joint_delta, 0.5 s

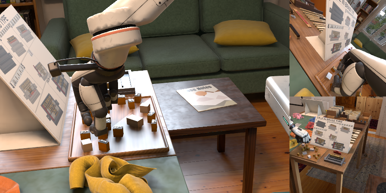R joints -31 34 88 -64 79 92, 656 196 44, 1 -1 -100, 44 -90 1, 10, tips 25 44 155, 25 89 157, 9 62 105, -14 57 94, -30 55 85. Torso joints 431. Camera 503 997 474, 4 -91 -40, -100 -2 -5

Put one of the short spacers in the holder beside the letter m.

R485542443507557509501t500499500i500500500m500501500r500500500l500500500
